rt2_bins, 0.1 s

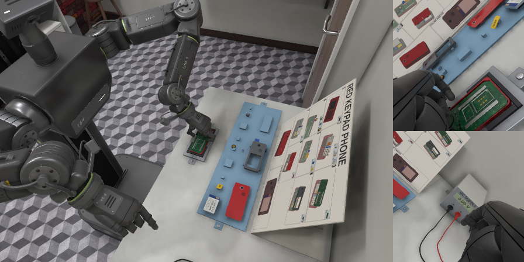R 475 -287 239, 0 0 -100, 100 0 0, 61, tips 13 -11 103, 13 89 104, 5 37 63, -9 34 56, -18 33 50. L 466 93 20, 1 -1 -100, -100 3 -1, 31, tips 12 -9 91, 13 -70 92, 5 -36 62, -8 -34 55, -18 -34 48. Camera 702 -399 760, -28 55 -78, 93 37 -7

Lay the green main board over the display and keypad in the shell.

0 128 128 128 128 128 128 62 128 128 128 128 128 128 128 128 128 128 128 128 128 128 128 128 128 128 128 128 128 155 128 128 128 128 128 128 128 128 128 128 128 128 128 128 129
